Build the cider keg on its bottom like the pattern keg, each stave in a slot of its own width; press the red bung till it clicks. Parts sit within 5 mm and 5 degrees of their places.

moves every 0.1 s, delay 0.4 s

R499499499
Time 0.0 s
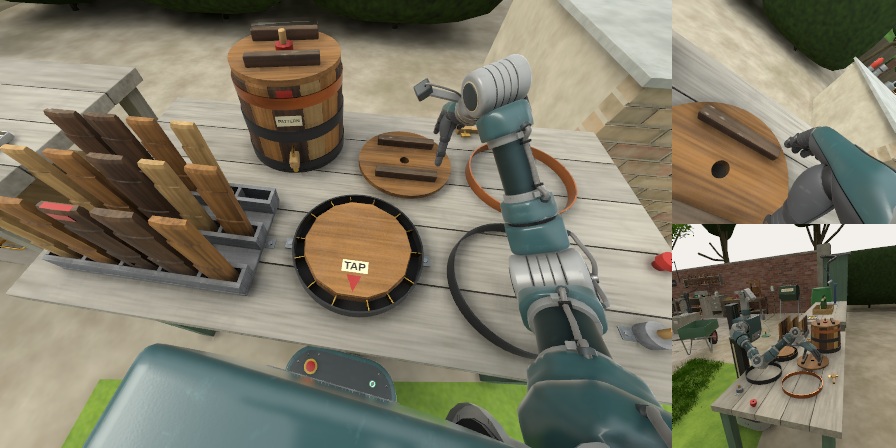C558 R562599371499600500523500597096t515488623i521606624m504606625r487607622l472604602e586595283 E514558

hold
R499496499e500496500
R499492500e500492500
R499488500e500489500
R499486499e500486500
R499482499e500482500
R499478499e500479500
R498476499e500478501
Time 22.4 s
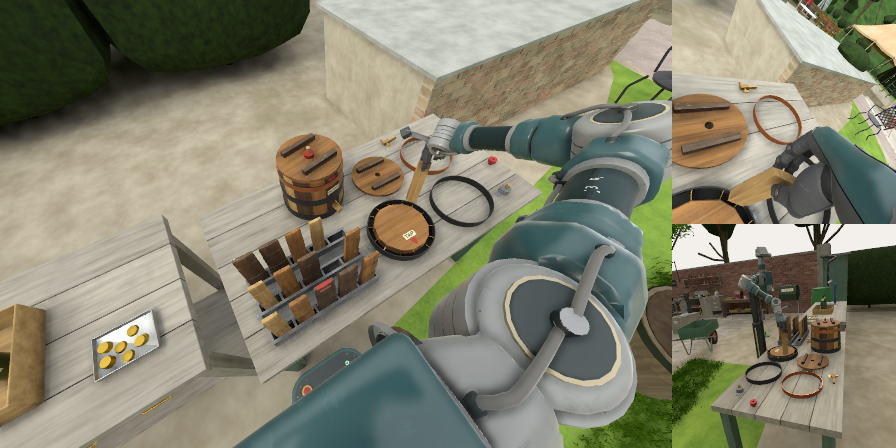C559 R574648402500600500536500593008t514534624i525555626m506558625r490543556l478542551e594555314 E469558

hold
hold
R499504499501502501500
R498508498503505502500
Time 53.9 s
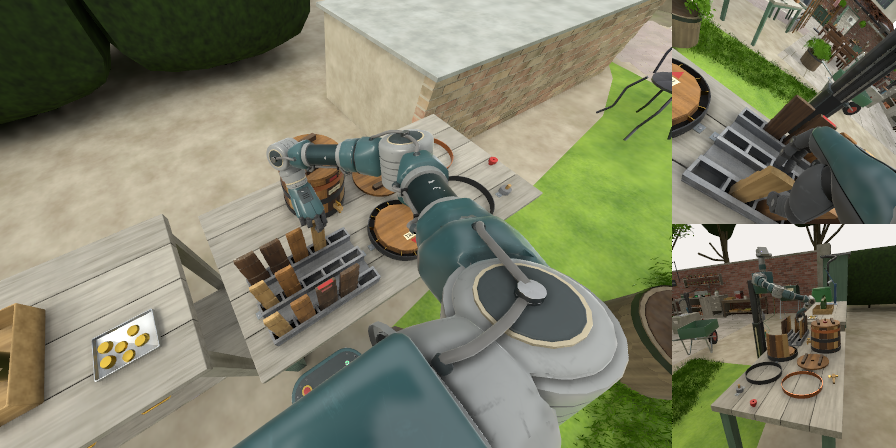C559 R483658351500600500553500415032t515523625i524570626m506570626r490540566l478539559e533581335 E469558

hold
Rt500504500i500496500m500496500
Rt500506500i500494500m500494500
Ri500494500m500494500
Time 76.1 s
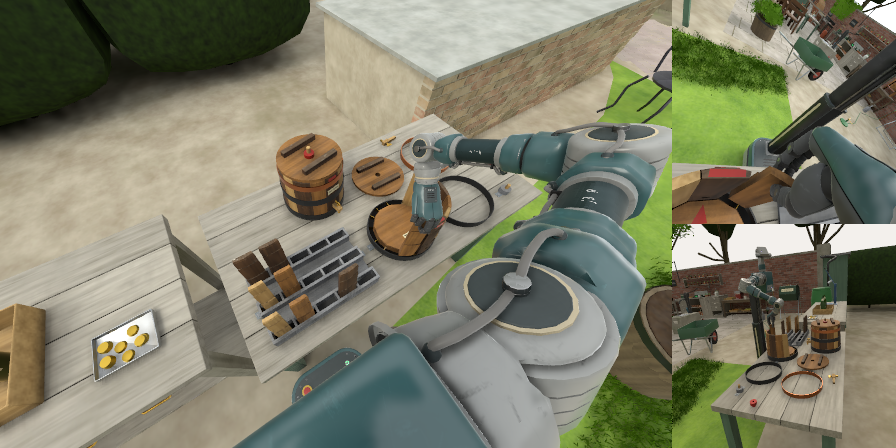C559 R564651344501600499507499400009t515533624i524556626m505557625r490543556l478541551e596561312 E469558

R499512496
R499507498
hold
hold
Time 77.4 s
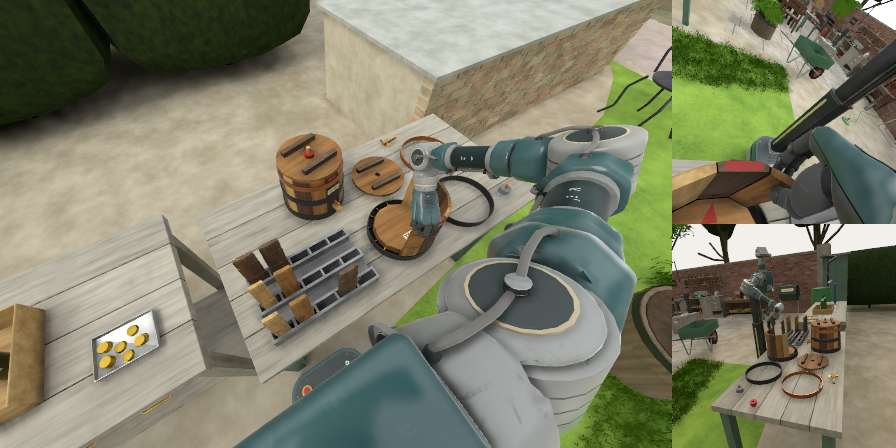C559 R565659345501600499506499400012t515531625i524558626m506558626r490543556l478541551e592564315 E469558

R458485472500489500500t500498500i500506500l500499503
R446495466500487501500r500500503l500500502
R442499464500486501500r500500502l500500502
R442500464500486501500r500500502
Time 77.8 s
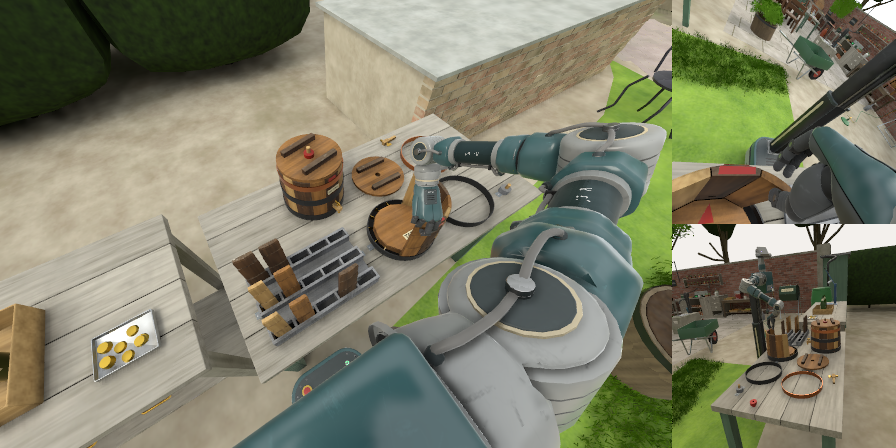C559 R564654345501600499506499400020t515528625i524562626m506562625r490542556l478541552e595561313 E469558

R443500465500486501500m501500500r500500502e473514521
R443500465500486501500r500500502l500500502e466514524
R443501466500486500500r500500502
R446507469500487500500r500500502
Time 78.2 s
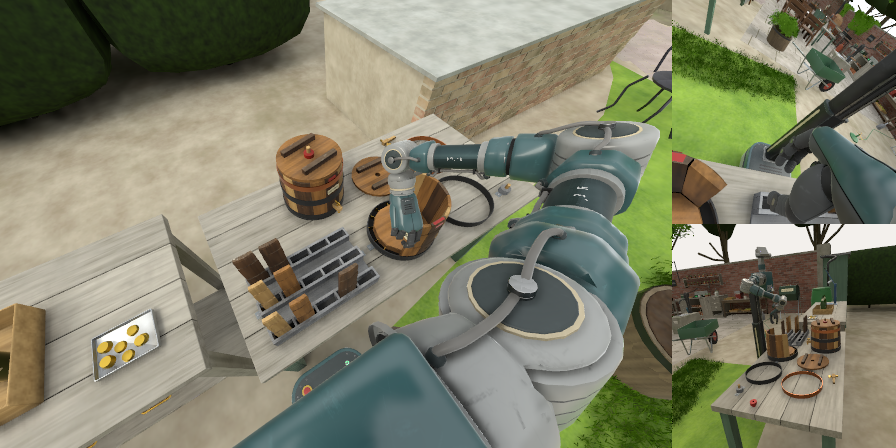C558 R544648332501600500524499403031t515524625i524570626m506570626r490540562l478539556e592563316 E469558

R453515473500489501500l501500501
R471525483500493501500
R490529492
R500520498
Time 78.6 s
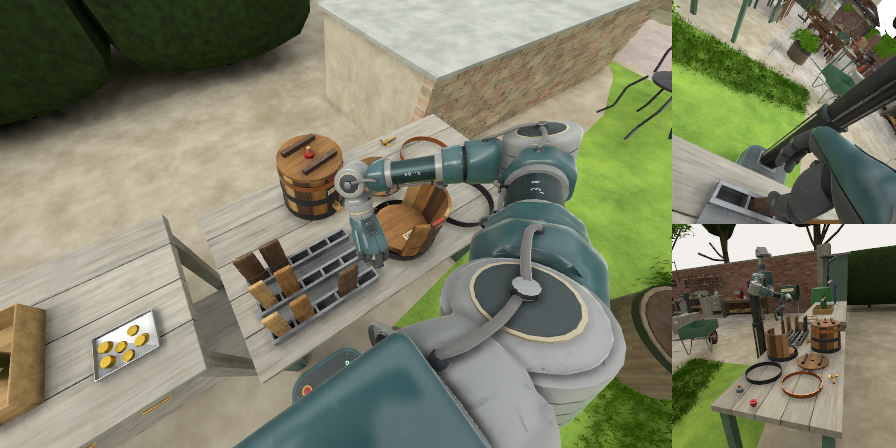C558 R523648320500600500541500409031t515524625i524570626m507570626r490540564l478539558e578570325 E469558

R501508499
hold
hold
hold
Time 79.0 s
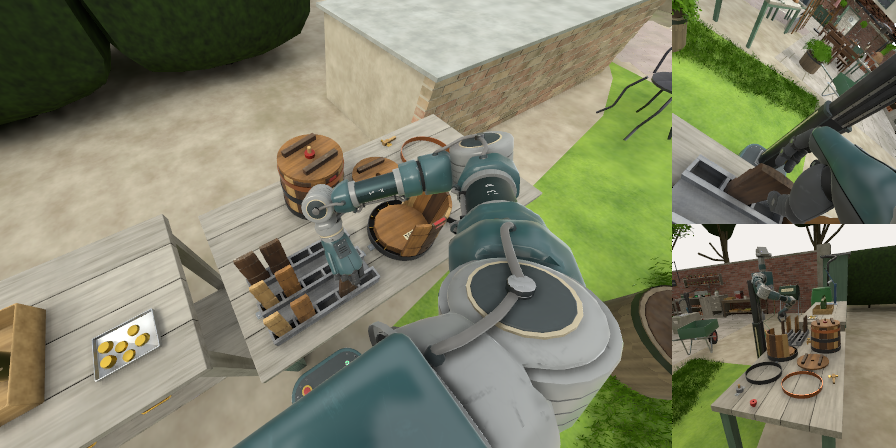C558 R508657311501600500553500415031t515524625i524570626m507570626r490540566l479539559e565579330 E469558

hold
hold
hold
hold
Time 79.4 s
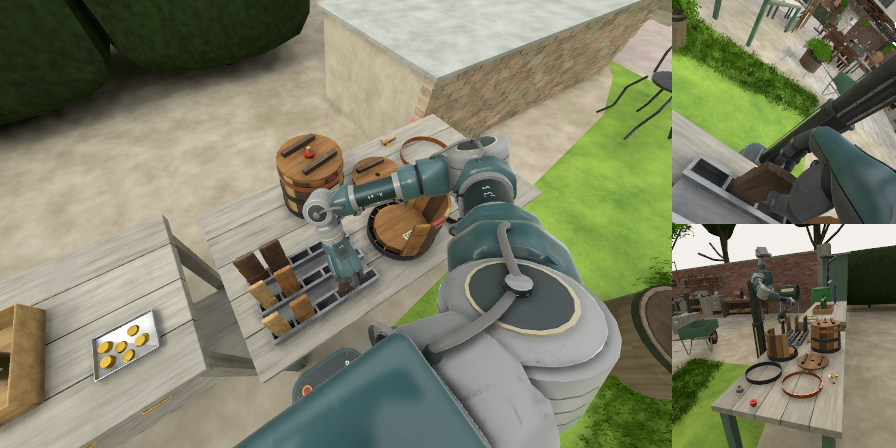C558 R508660311500600500553500415031t515524625i524570626m507570626r490540566l479539559e564580330 E469558

Rt500504500i500494500m500496500
Rt500506500i500493500m500494500
Rt500506500i500493500
Rt500505500i500492500m500494500
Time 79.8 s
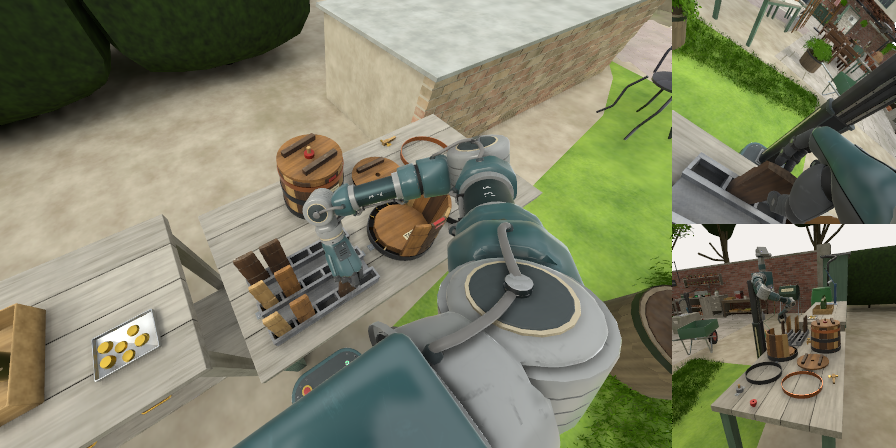C558 R508660311500600500553500415031t515524625i524570626m507570626r490540566l479539559e564579330 E469558

Rt500505500i500493500m500494500
Rt500505500i500492499m500494500
Rt500501500i500497499m500494500
Rt500503499i499496499m500498499
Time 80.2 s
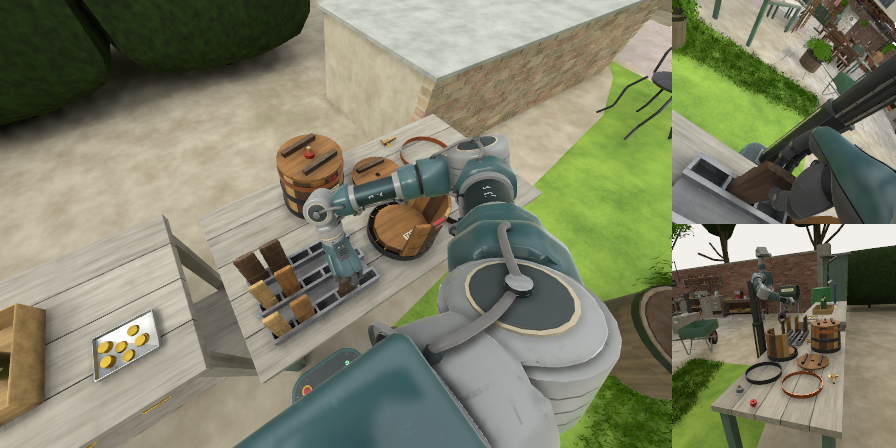C558 R508660311500600500553500415020t515529625i524564626m507564626r490540566l479539559e564579330 E469558

Rt502513496i498493498m499495497r500500499l500500499
Rt503523492i498489496m499492495r500500497l500500497
R500496498t503527490i497487495m499489495
R500484498r500500497
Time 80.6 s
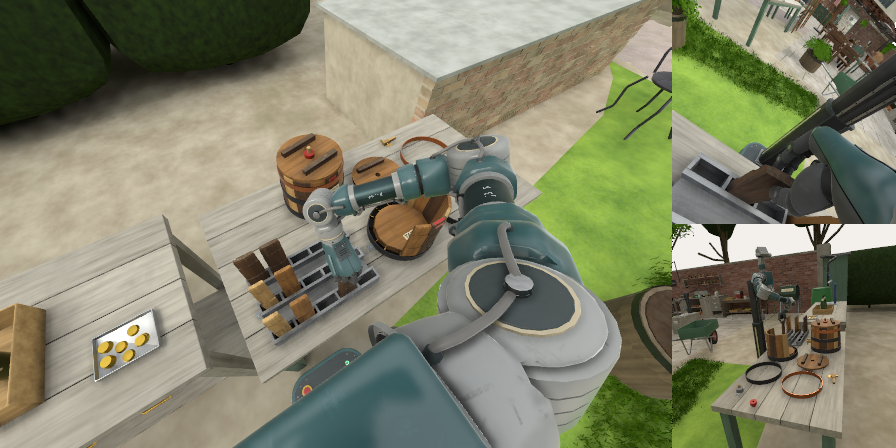C558 R508659311500600500553500415012t515531625i524558626m507559626r490540566l479539559e564579330 E469558

R499470499i497487495m499489495r500500497l501501498
R500460500500501500500l501501498
R505459503500505500500r500500497l501501498
R522472516500517500500r500500497l500500498
R539488529500528500500
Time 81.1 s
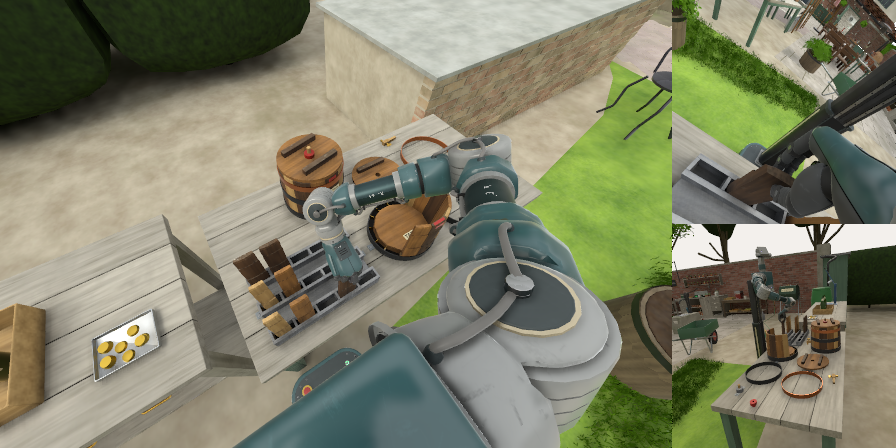C559 R508657311500600500553500415010t514533625i523557626m506558625r490540563l479539557e565578330 E469558

R547497536499534500500r500501497l500500498
R546500538499535500500
R542501539500533500500
R539504538500530499500r499501499l500501499
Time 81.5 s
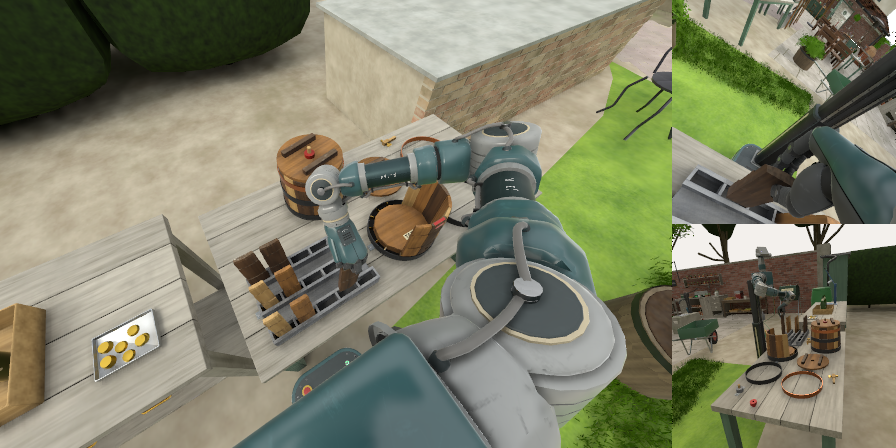C558 R512642314500600500544500410010t514533625i523557626m506558625r490540560l479540554e574571328 E469558

R534508533500524499500
R529512528500519500500
R524512522501514500500r500502499l500501499
R520510517501510500500
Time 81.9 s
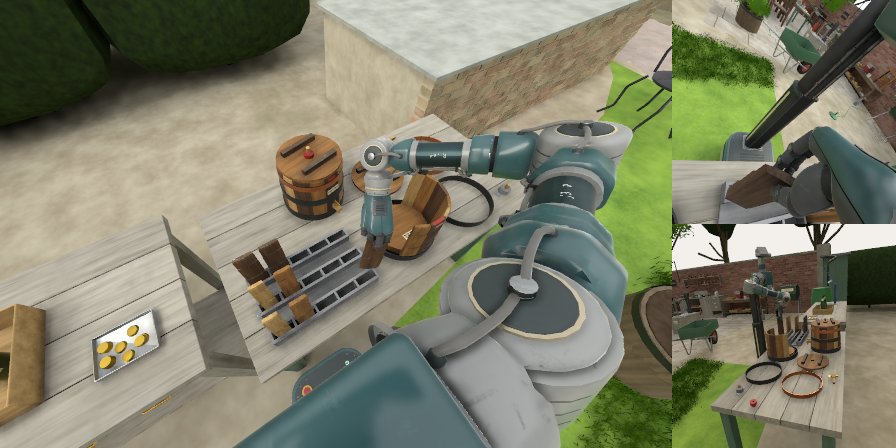C559 R528642328499600498502499400010t514533624i523557626m506558625r490541557l479540552e590564317 E469558

R515507511500506500500
R510504507500504500500
R505502503
R501500500501501499500
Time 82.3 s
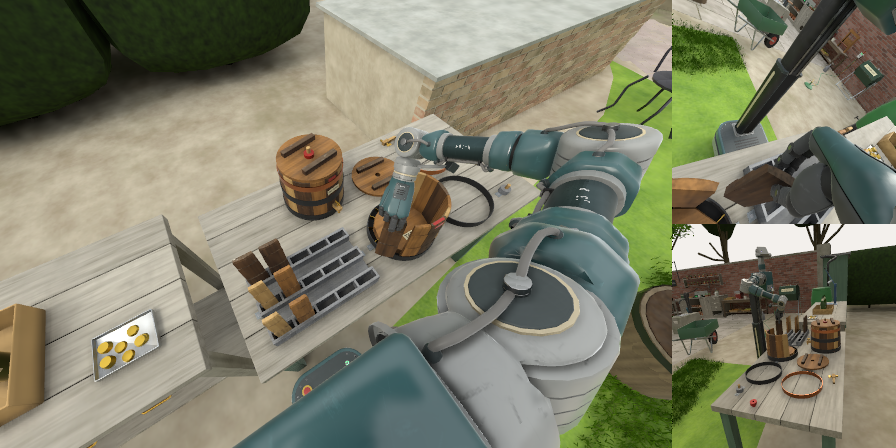C559 R542647343499600498467498406010t514533624i523557626m506558625r490542556l478541551e593562314 E469558

hold
hold
R505501497500502500500
R509504497501505499500
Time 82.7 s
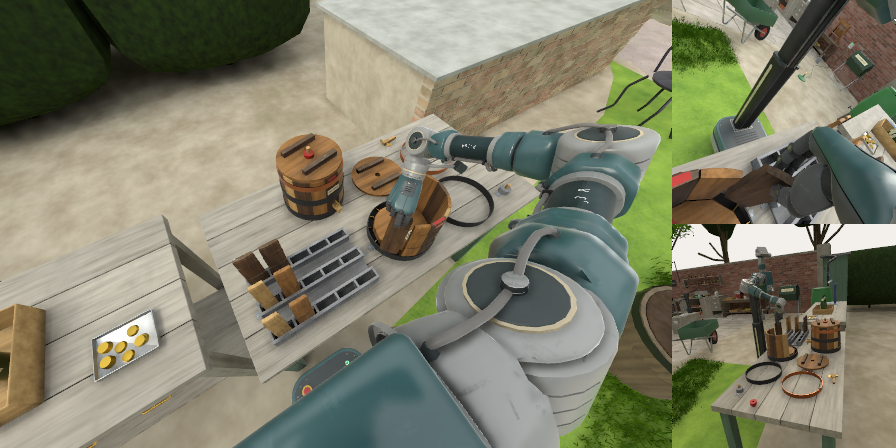C559 R547649347499600498461498408010t514533624i523557626m506558625r490543556l478542551e593563314 E469558

R511507500
R508508504
R503511503
R499514498
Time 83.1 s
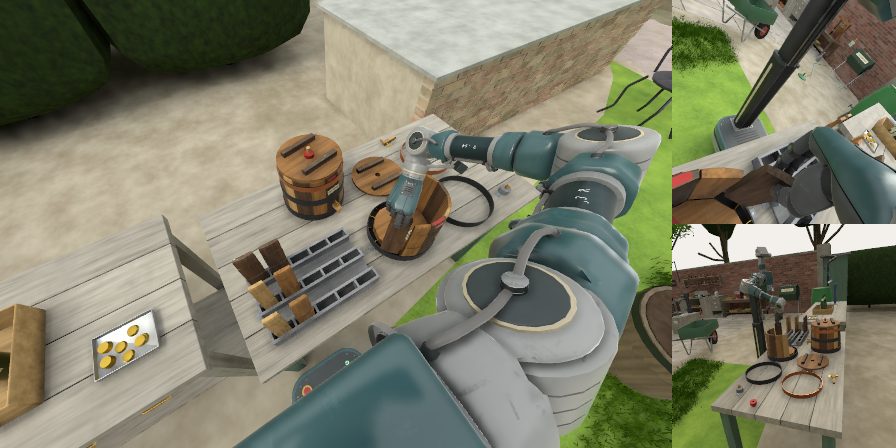C559 R548650347500600499459499409010t514533624i523557626m506558625r490543556l478542551e594563314 E469558

R498514496e493504507
R498512497
R498507499
hold
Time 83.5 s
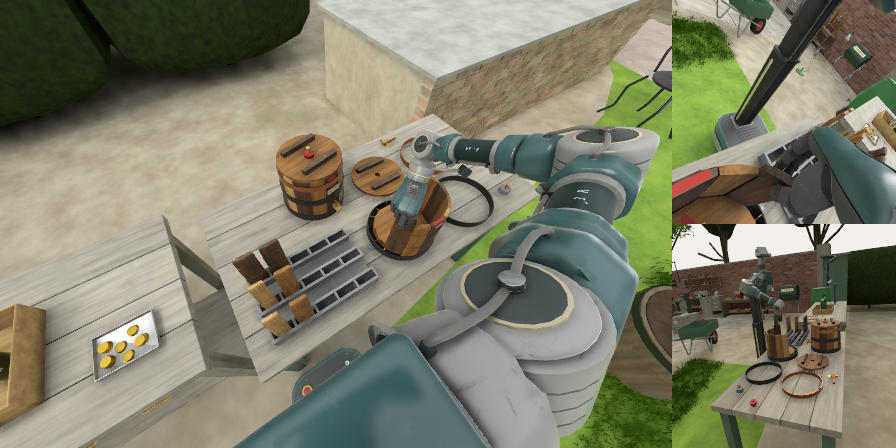C559 R551654349500600499456499410010t514533625i523557626m506558625r490543556l478542551e593564314 E469558

hold
Rt503519493i498490496m500492496
R500499498t501507498i499496499m500497499
R500498498t500499500i500501500m500501500
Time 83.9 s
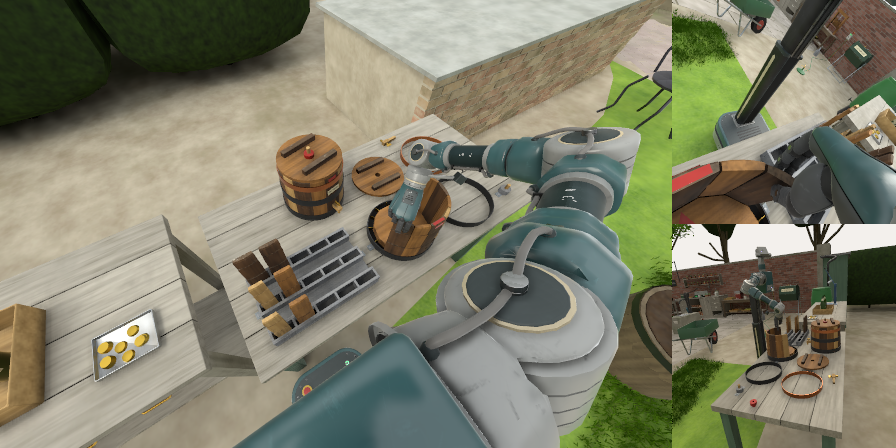C559 R551659348500600499456500410010t514533624i523557626m506558625r490543556l478542551e592565315 E469558

Rt500499500i500501500
R499497499t500499500i500502500m500502500
R499494499t500498500i500502500m500502500
R499485498t500495500i500507500m500506500r500499501l500499501
R500475498t501491499i500511499m500510499r500499502
R500465499t501494499r500498506l501498505
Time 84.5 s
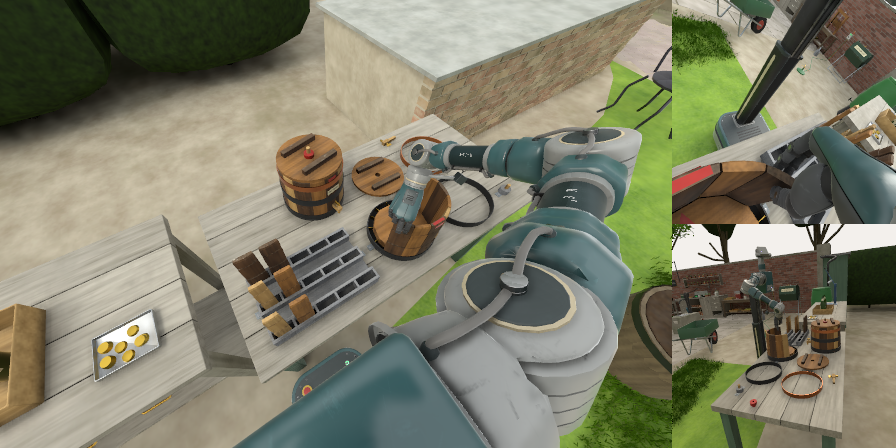C559 R551659348501600499456500410014t514531625i524559626m506560626r490543556l478542551e592565315 E469558

R500459499t501497500m500505500r500499504l501499504
R499460499i500501500r500499507l501499506
R499465498l500499504
R499479499t500501500r500499504l500499504
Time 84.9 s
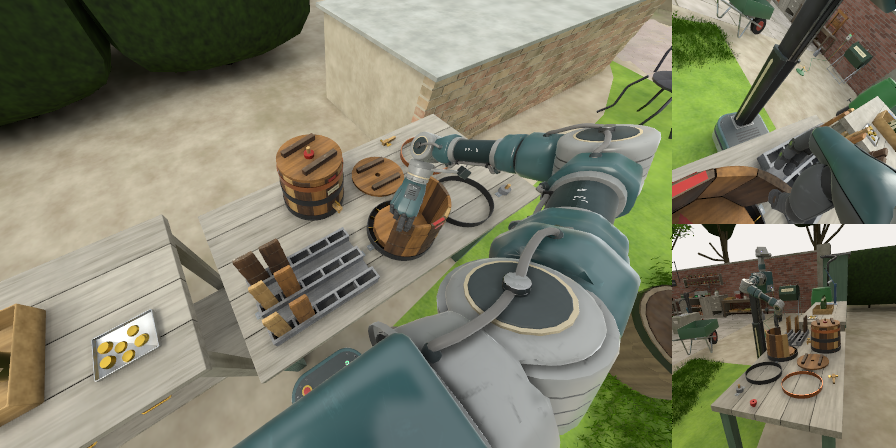C559 R551653348500600499456500410024t514526625i523565626m506565625r490542557l478541551e594563314 E469558

R500492499r500500502
R499499499r500500501
hold
hold
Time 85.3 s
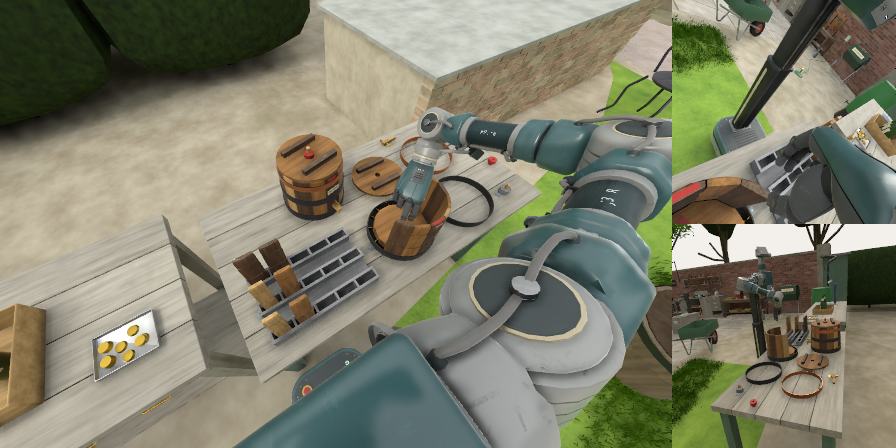C558 R551636348500600500456500410032t515523625i523570625m506570625r490541564l478539558e598558310 E469558

hold
hold
R497499498500501501500
R492499499500501503500
R487499500501502506500
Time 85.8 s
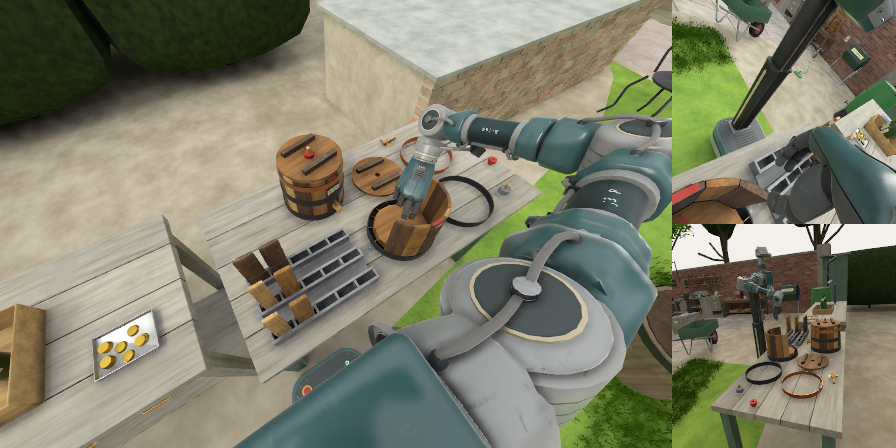C559 R551636348500600499456500410032t515524624i523570625m506570625r490540566l478539560e598557310 E469558

R481498500502502509500
R476497501502503511500
R471496501502504513500
R467494503503506515500
R463491504503508517500
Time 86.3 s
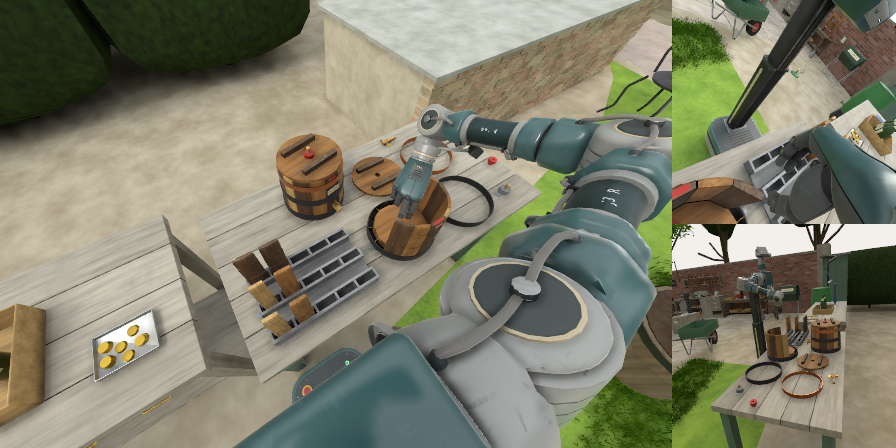C559 R548636348496600500455498411032t515524624i523570625m506570625r490540566l478539560e598557310 E469558

R460488506504509518500
R457485508504510519500
R456482511503512521500
R456479514503515521500
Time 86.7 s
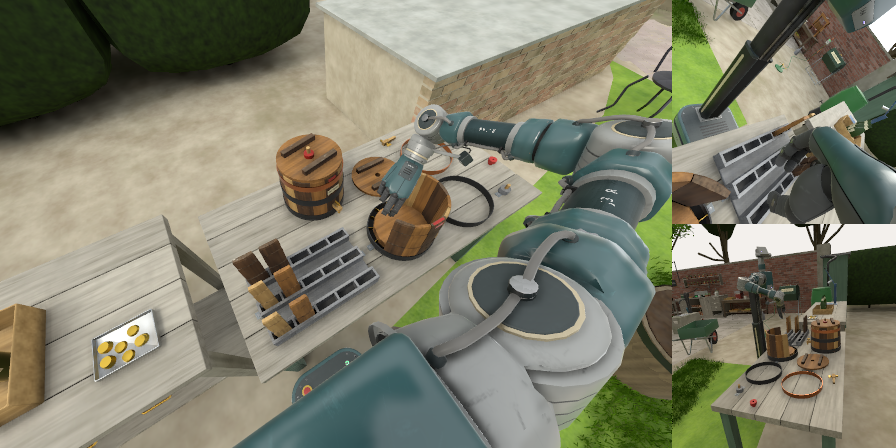C559 R536634350478598503451492413032t515524624i523570625m506570625r490540566l478539560e598558310 E469558

R458476518503517521500
R461474520502519520500
R464473524501522519500
R469474527500524517500
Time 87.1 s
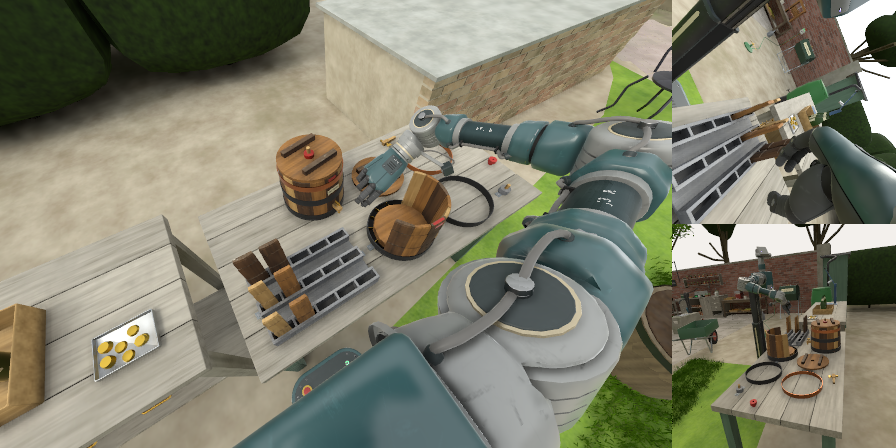C558 R517628354454588513442481421032t515524624i523570625m506570625r490540566l478539560e597559311 E469558

R475477529498526515500
R482482530495527513500
R489487530493528510500e498502502
R495495528490528507500e498499503
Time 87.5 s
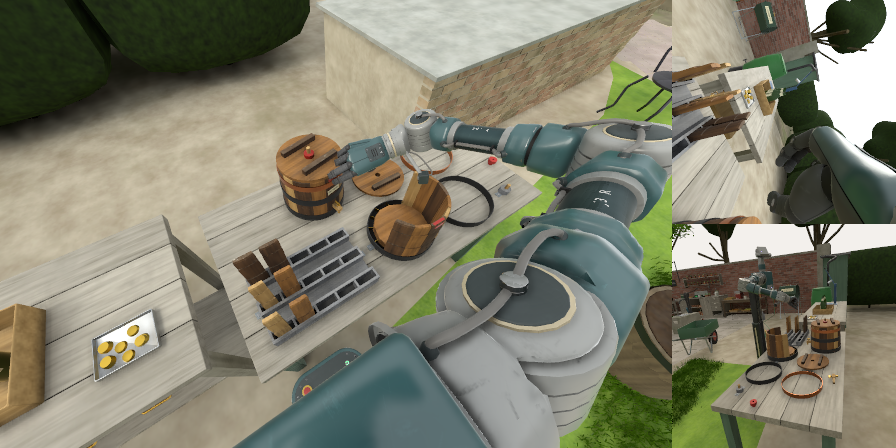C559 R502618362438574527432467435032t515524624i523570625m506570625r490540566l478539560e597560311 E469558

R500504524487528503500
R504514519484527499500
R505525514484524493500
R500537509485519487500e487511511
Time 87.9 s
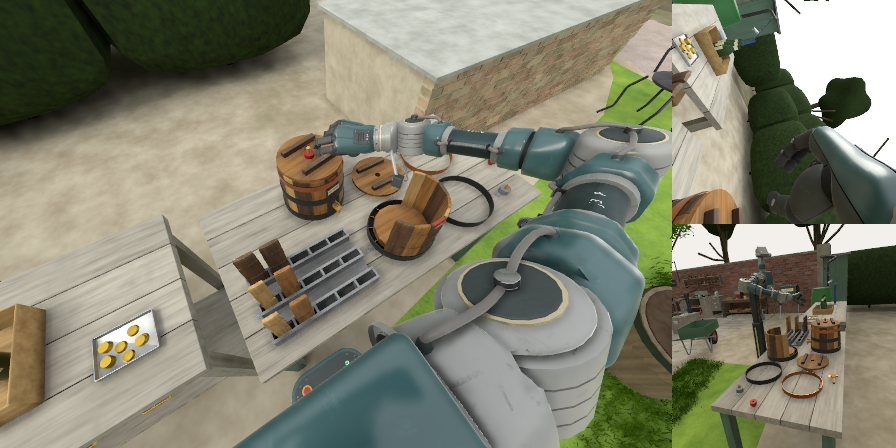C559 R493610376439564547421449466032t515524624i523570625m506570625r490540566l478539560e596561312 E469558

R493547504487511479500e478513519
R485552495488501474500e471513524
R478546486491492472500e466511526
R472536481495484472500e463510525
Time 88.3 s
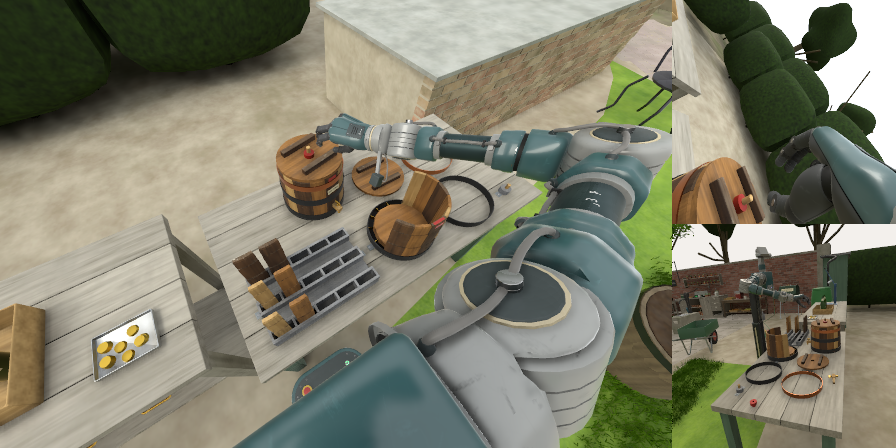C559 R494613386458573553417445509032t515524624i523570625m506570625r490540566l478539560e595562313 E469558

R468526477497477474500
R467519474496472476500
R468512472496469478500
R470506470496466480500e457498519
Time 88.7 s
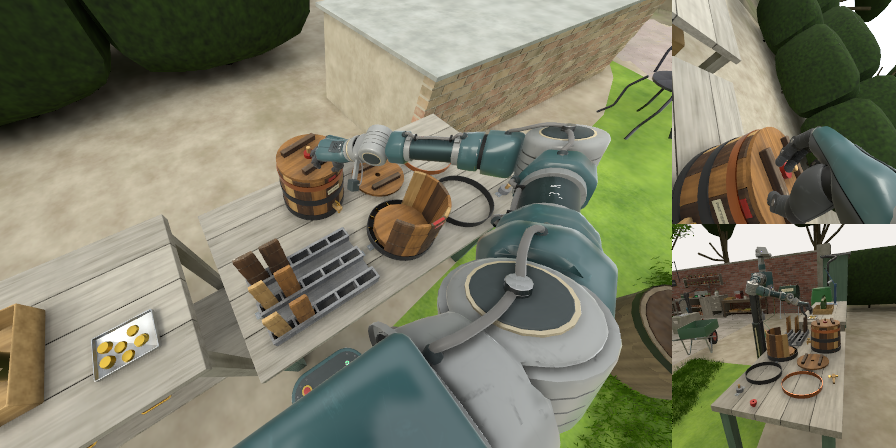C559 R492634387489590541406477525031t515524624i523570625m506570625r490540566l478539560e583568322 E469558

R471501468495464482500e457493517
R473496467494463484500e456491515
R475492467493462486500e457490512
R477488469493462488500e459489509
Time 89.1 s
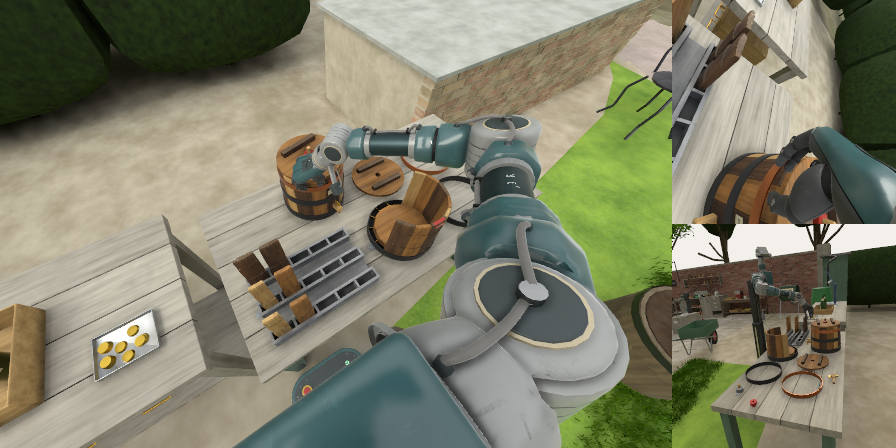C559 R480645377509593536401513492031t515524624i523570625m506570625r490540566l478539560e567570331 E469558

R479485470492463490500e459488507
R481483471492465492500e461487505
R483481472491466493500e462486503
R485480473490467495500e465486501
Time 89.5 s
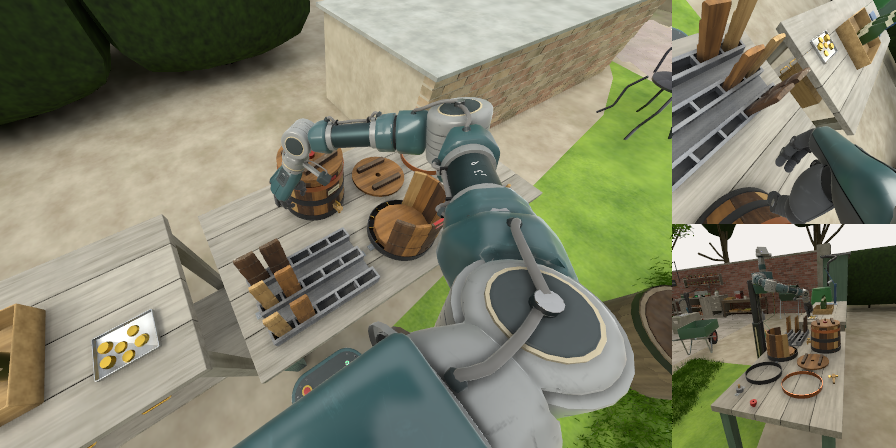C559 R467645362513593535430534437031t515524624i523570625m506570625r490540566l478539560e549566337 E469558

R487479475490470496500e466486500
R489480477490472497500e471485498
R490480479491474497500e472486497
R490480480491477498500
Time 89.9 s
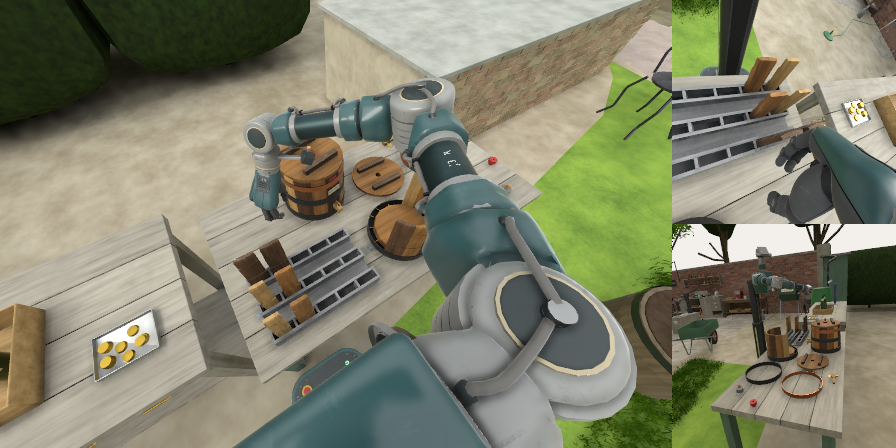C559 R459638350507595530475531408031t515524624i523570625m506570625r490540566l478539560e533561340 E469558

R492482482491480498500
R493483484491482499500
R495486487493485499500
R495488488494488499500
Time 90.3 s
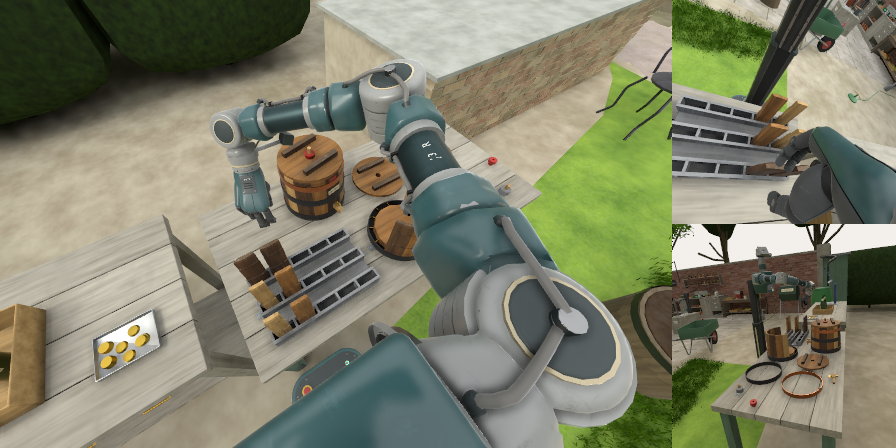C559 R455630341501598518517518403031t515524624i523570625m506570625r490540566l478539560e521554339 E469558

R496490490495490499500
R497492492496493500500
R498494494498496500500
R499497496499498500500
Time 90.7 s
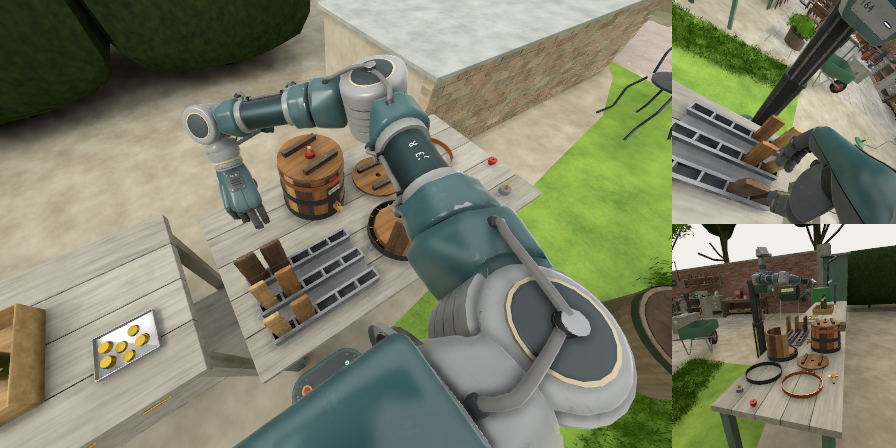C559 R452623335500600507540507409031t515524624i523570625m506570625r490540566l478539560e514553338 E469558

Re490479496
hold
hold
hold
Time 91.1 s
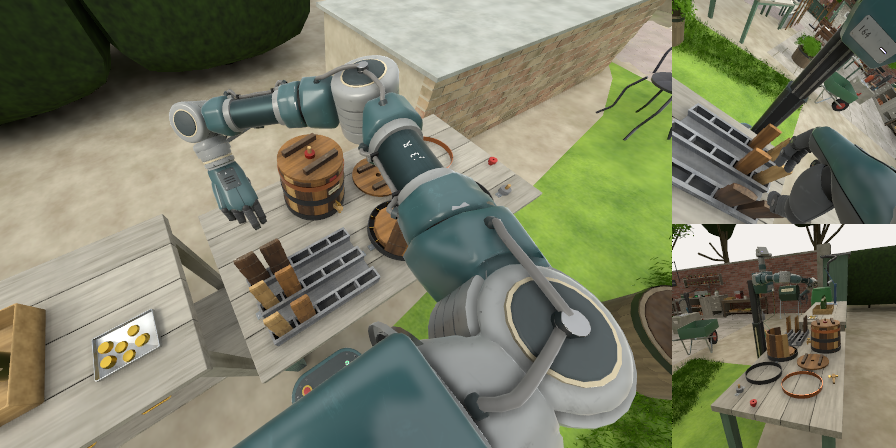C559 R451620331500600501552501414031t515524624i523570625m506570625r490540566l478539560e512553337 E469558

R501517499
R501536498
R500551496e489530497
R499556496e487532495
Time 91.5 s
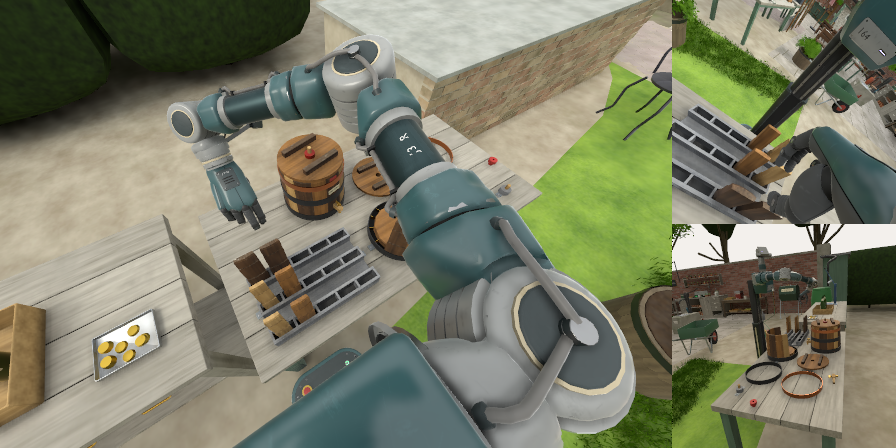C559 R450619331500600500553500415031t515524624i523570625m506570625r490540566l478539560e510547337 E469558

R500559496e486535493
R501557496e486536491
R501549497e486531490
R501538497500499500500
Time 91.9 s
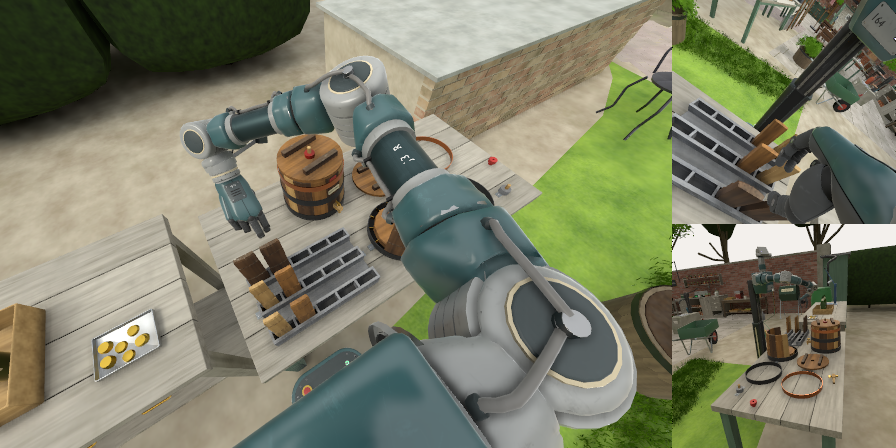C559 R450632330500600500553500415031t515524624i523570625m506570625r490540566l478539560e508555336 E469558

R500521498
R500507499501500500500
hold
hold
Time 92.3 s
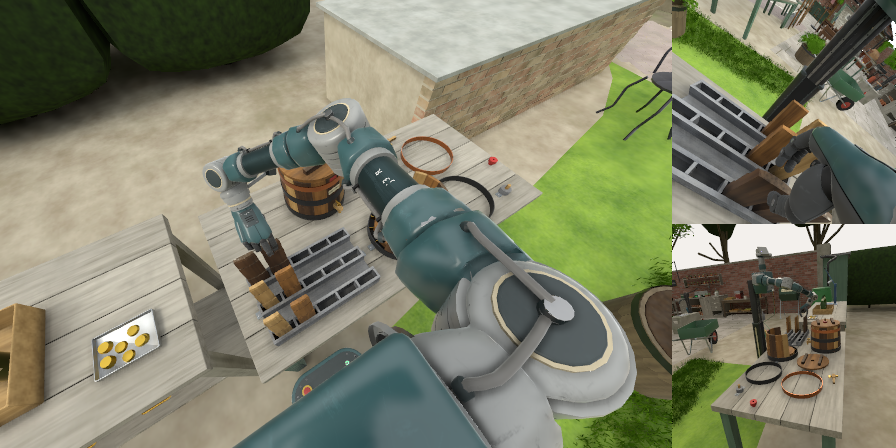C559 R451653330500600499553499415031t515524624i523570625m506570625r490540566l478539560e503568333 E469558

R500497499500499500500
R499495500
R499495500500499500500
hold
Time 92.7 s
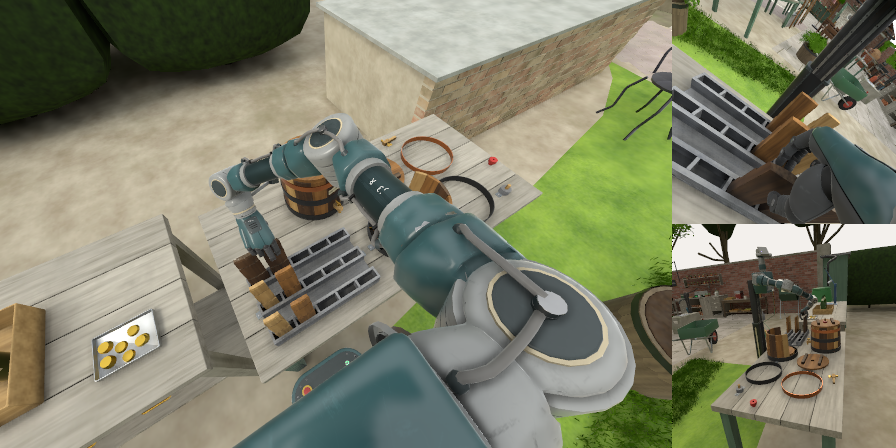C559 R451661330500600500553500415031t515524624i523570625m506570625r490540566l478539560e501572331 E469558

hold
hold
Rt500505500i500495500m500495500
hold
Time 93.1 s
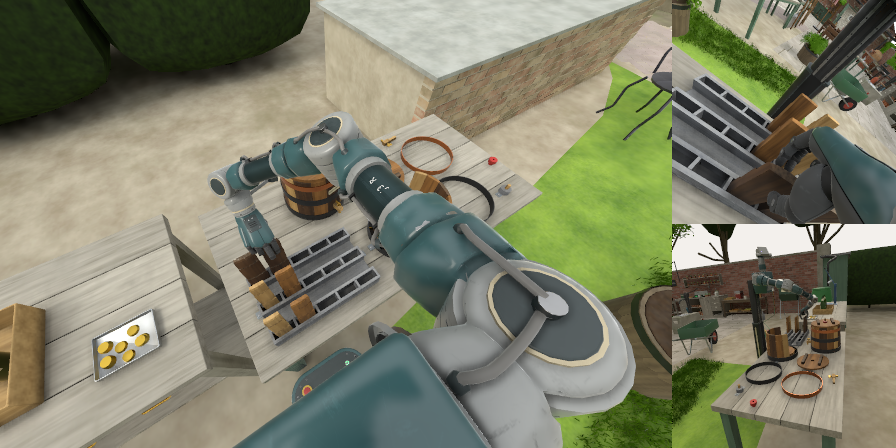C559 R451660330500600500554500416031t515524624i523570625m506570625r490540566l478539560e501571331 E469558

Rt500505500i500495500m500495500
Rt500504500i500495500m500495500
Rt500504500i500495500m500495500
Rt500504500i500495500m500495500
Rt500504500i500494500m500494500
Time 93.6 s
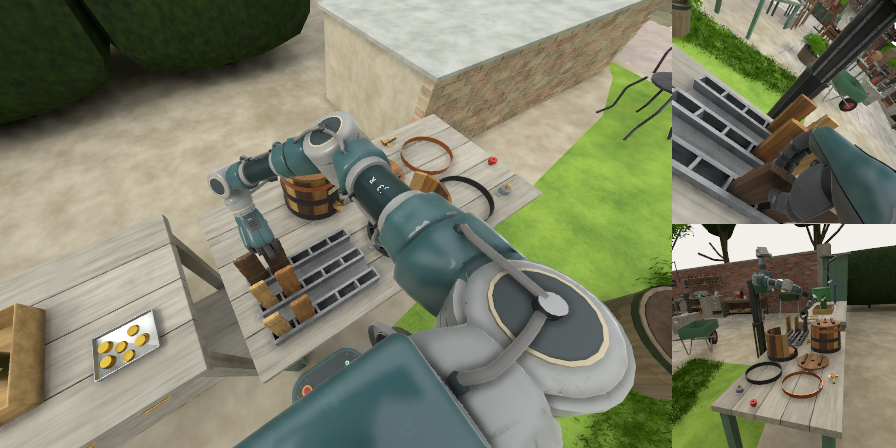C559 R451660330500600500554500416023t515528624i523565625m506566625r490540566l478539560e501571331 E469558

Rt500505500i500494500m500494500
Rt500504499i500498499m500498499
Rt501514495i499495497m500495497r500500498l501500498
Rt502523491i498491496m499492495r500500497
